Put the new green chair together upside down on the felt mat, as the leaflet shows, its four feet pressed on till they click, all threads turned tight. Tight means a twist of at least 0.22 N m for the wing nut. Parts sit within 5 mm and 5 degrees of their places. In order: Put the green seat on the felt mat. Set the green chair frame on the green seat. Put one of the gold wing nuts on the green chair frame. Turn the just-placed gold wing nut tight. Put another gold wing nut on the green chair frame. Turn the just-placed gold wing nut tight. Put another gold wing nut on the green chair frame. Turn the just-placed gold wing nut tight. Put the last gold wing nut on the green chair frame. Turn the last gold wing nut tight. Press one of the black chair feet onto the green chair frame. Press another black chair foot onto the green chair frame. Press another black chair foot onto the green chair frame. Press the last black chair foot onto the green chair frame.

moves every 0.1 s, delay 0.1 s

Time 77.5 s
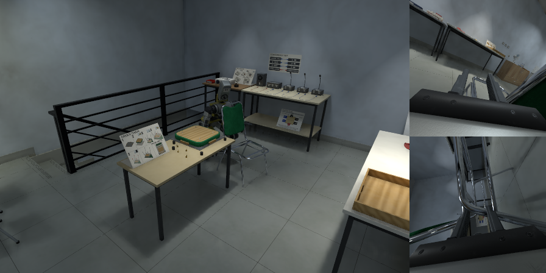C524 R559850935599500514500600494038e496812988 L653795999555488418418474449041e573789999

R499501502e501500497
hold
R500500500500500501500
hold
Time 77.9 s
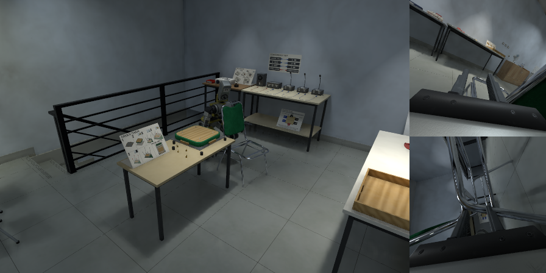C524 R559851936599500517500600500038e496812987 L653795999555488418418474449041e573789999

R499500500500500500500
R499500500500500500540
R500500500500500500540
R501500500500500500540
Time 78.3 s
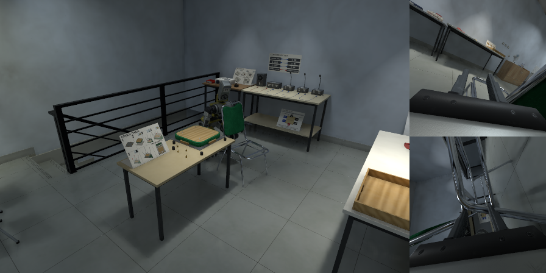C524 R559851936599500517500600500062e496812987 L653795999555488418418474449041e573789999

R500500500500500500533
R500500500
hold
L500504498500502503504
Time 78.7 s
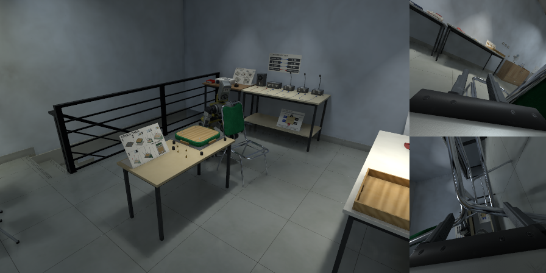C524 R559851936599500517500600500110e496812987 L653795999555488418418474449041e573789999

L500515493501506509500
L500525488503510514506
L501530485503512517500
L502531484503512519505
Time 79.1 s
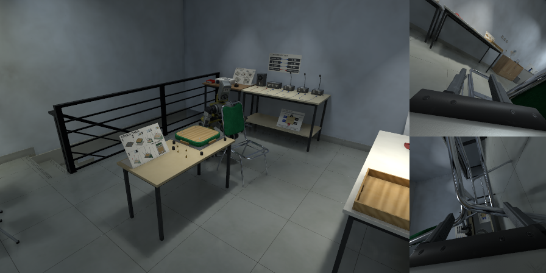C524 R559851936599500517500600500110e496812987 L653803999547498412418463457051e582789999

L501532483504512519500
L501531483504512519506
L502529484504512519500
L502527485505512518506
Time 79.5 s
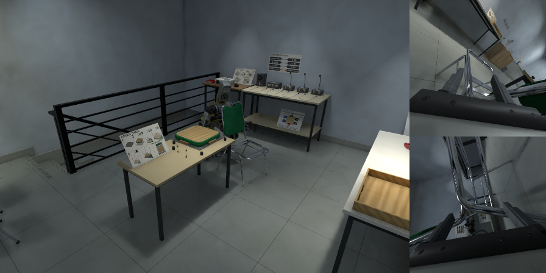C524 R559851936599500517500600500110e496812987 L654817999528513405425441470062e608789999

L502526486505512518500
L502525488505512518506
L502522490505513518500
L501520491504513518507
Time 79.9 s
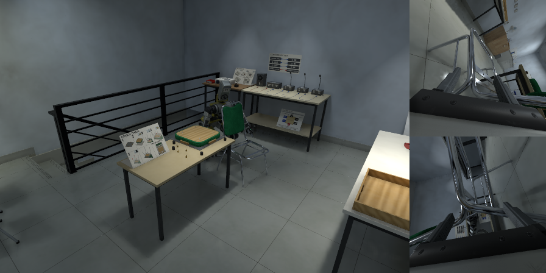C524 R559851936599500517500600500110e496812987 L655829999504524403440423478074e634784999

L501519493503513518500
L500518496503514518508
L498517498502514517500
L496517500500515516507
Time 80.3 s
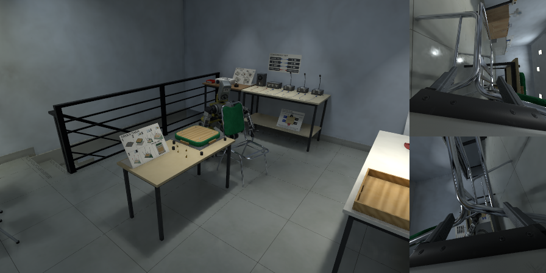C524 R559851936599500517500600500110e496812987 L656837999477526406459410485089e652778999

L493517501499515517500
L492517501498515517508
L491518501496515516500
L492518500496514515506
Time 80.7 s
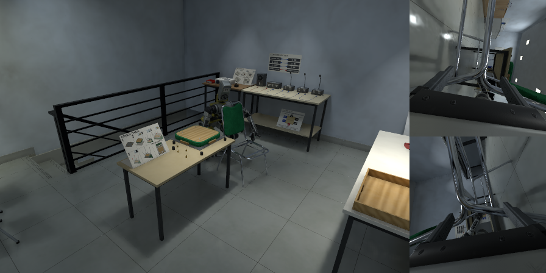C524 R559851936599500517500600500110e496812987 L653844999451514414482402495104e655785999

L493517499498513514500
L495513499499511511500
L498507500
L500502500500501501500
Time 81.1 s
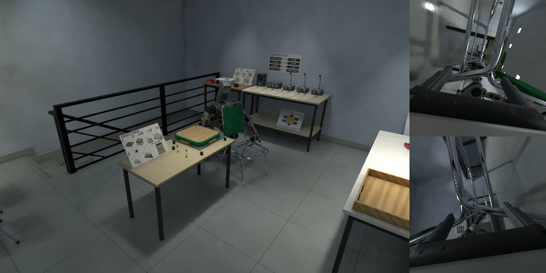C524 R559851936599500517500600500110e496812987 L650851999435500424500400500110e652796999

hold
hold
R507500498500493500500 L495499493
R513499497500487499500 L490498486
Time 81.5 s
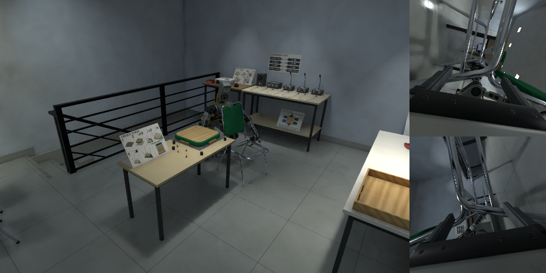C524 R559851936598500518500600500110e496812987 L650851999435500424500400500110e652797999

R516498498500486500500 L489499485
R517499501500487500500 L490499486
R517499504500491500500 L489499487
R517500506500494500500 L489500488
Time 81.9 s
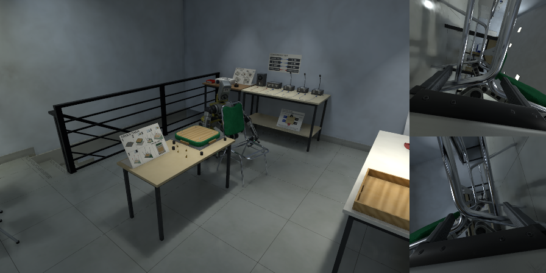C524 R566850935593499538501600500110e503809973 L645850995435500424500400500110e651797999

R516500506500496500500 L490501489
R513500505500497501500 L492500491
R507500503500498501500 L496499495
R503500501 L499500498
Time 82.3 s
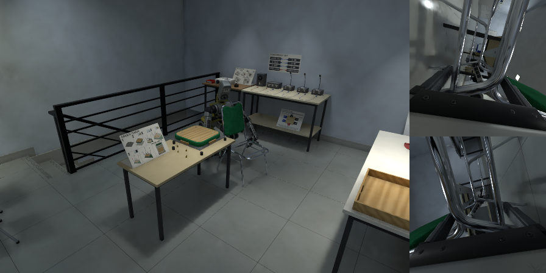C524 R572850938590500543500600500110e507809971 L641850991435500424500400500110e650798999

hold
R500500500500500500460 L500500500500500500460
R500500500500500500460 L500500500500500500460
R500500500500500500460 L500500500500500500460
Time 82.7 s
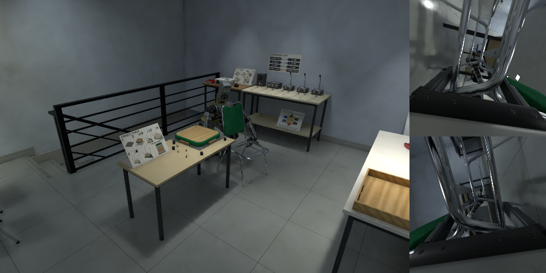C524 R573850938590500543500600500096e508809971 L641850990435500424500400500094e650798999

R500501500500500500490 L500500500501500500490
R500501500500500500490 L500500500501500500490
R499501500500500500490 L500500500501500500490
hold
hold
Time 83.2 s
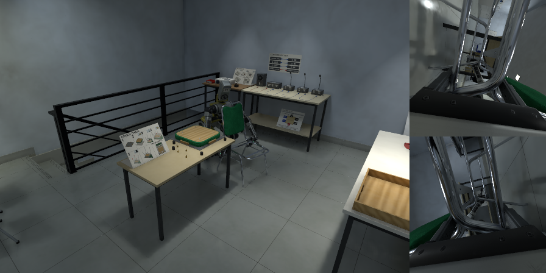C524 R573850938590499543501600500094e508809971 L641850990435500424500400500095e650798999

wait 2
R504497499 L505496500
R509491498 L510491499
R518482496 L519481496
R524473493 L524472495500500499500
R528462493497499499500 L528464494498501498500
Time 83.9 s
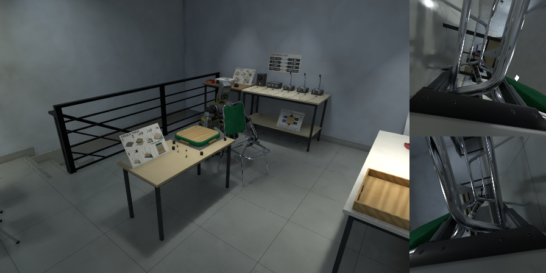C524 R576848938590499543500600503094e508810972 L645848990435500424502400498095e652797999

R529456494495498498500e509501503 L530456495
R528453496494497497500 L529452496495503495500
R525452498494497497500 L526452499
R522450501494497498500 L523452502496503496500e518476507
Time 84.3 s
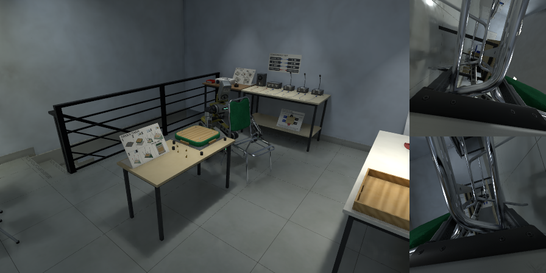C524 R589832936590499544498600505094e512810974 L657832988434501424503400496094e659789999

R520448503494497498500 L521450504496504497500e516475507
R518448504494496497500 L518449505496504496500e514477508
R516447505494495497500 L517448505495504496500e511478509
R513446505494495497500 L514448506495504496500e510479507
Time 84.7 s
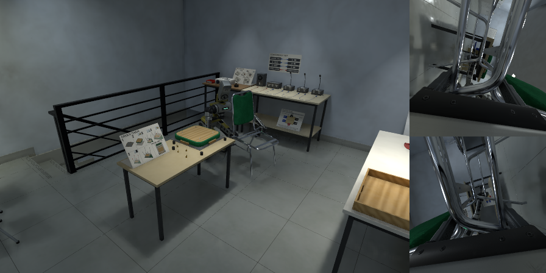C524 R599812937588500547498600504094e514810974 L667811990432500427503400497094e666778999

R511446505494495497500 L512448505496504496500e509479506
R508446504495495497500 L509447504496505496500e508480504
R505445504495494498500 L506447504497506497500e508481502
R502445504496493498500 L503447504497507497500e507482500
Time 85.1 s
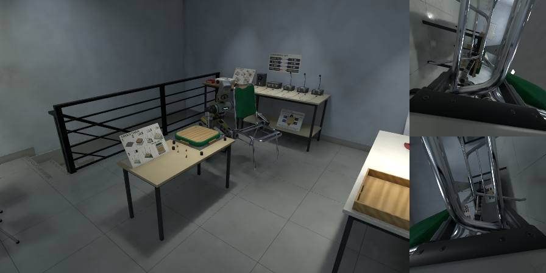C524 R604790939585499553499600502095e518808968 L672790992428500431502400499094e670769999

R501446505496492498500 L502447505497508497500e506483497
R500446505496491497500 L501446505497509496500e506484493
R499446505496490497500 L500446505497509496500e506485491
R499447504496490498500 L500447504497509496500e506485487
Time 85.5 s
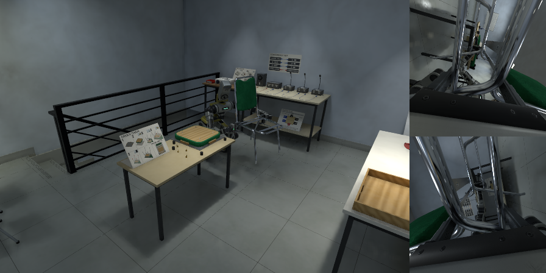C524 R605768941579499562500600502094e523802959 L673767994421499439502400499095e673762999

R499446504496491499500 L500447505498510497500e506485483
R498446505496491499500 L499447505498509497500e506484482
R497447504496492499500 L498447505498508497500e505483483
R496446504497493498500 L497446505498508497500e504481482
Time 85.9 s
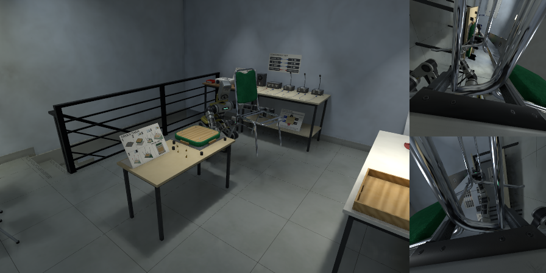C524 R605746943570499571500600502095e531791948 L673746995413499450502400500095e675756999

R495446503497494498500 L497446504498507497500
R493446502496494498500 L495446503497505497500
R491447501496495498500e514462484 L492447503497505496500
R488447500496495498500e513461486 L489447502497505496500
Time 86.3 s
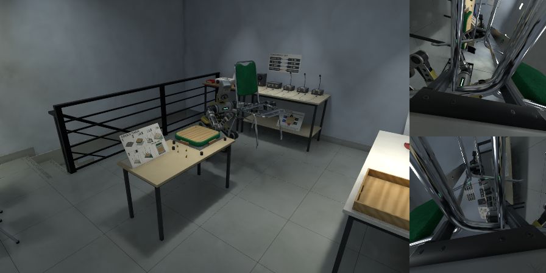C524 R604723944563499577500600501095e538776940 L672723996409499458501400499095e677748999

R486447499495495497500e510458487 L487448501496505496500
R484448498495496497500 L485449500496504496500
R482448498495496497500 L484449500496504496500
R480449498496496497500 L483449499496504496500
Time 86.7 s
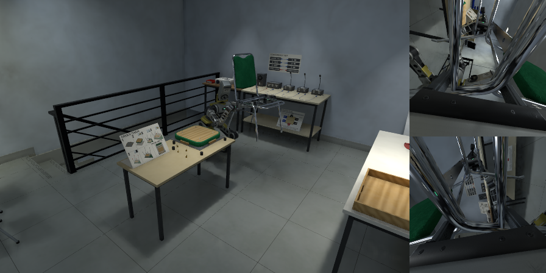C524 R599702944559500581502600498095e542760934 L667702996407500464499400502095e677738999

R479450497495497497500 L482450498496503496500
R478452496495498497500 L480452498496503496500
R478455496496498497500e490451497 L480455498496502496500
R481461496496498497500 L483461498496502497500
